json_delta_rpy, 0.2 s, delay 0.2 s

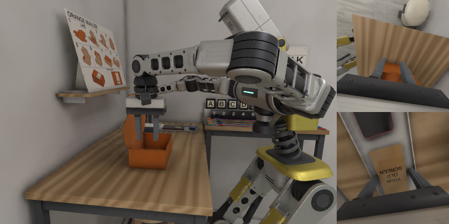R 478 -576 22, 0 0 -100, 30 96 0, 84. L 494 128 162, -2 -9 -100, 97 -26 0, 40. Base. Camera 505 743 349, -12 -98 -18, -99 12 1

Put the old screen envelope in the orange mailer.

{"right": {"position": {"x": 0.6, "y": 0.5, "z": -1.3}, "grip": 0.67}}
